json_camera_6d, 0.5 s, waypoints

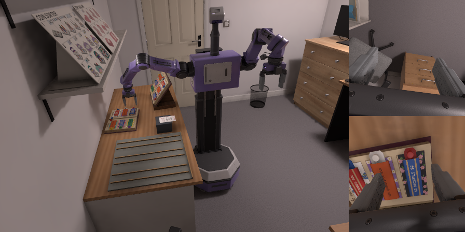R -360 -100 1803, 8 86 50, 99 -10 2, 80. L 496 -153 1119, 8 86 51, 99 -13 7, 94. Base. Camera 884, -8 -86 -51
{"right": {"position": [-0.360, -0.100, 1.803], "rotation": [-0.067, -0.500, 0.863, 0.995, -0.099, 0.019], "gripper": 0.080}, "left": {"position": [0.496, -0.153, 1.119], "rotation": [-0.129, -0.495, 0.859, 0.989, -0.132, 0.072], "gripper": 0.094}, "base": [0.000, 0.000, 0.000]}

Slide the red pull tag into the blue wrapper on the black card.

{"right": {"position": [-0.413, -0.206, 1.758], "rotation": [-0.067, -0.499, 0.864, 0.995, -0.102, 0.019], "gripper": 0.080}, "left": {"position": [0.496, -0.153, 1.120], "rotation": [-0.129, -0.494, 0.860, 0.989, -0.131, 0.073], "gripper": 0.094}, "base": [0.000, 0.000, 0.000]}
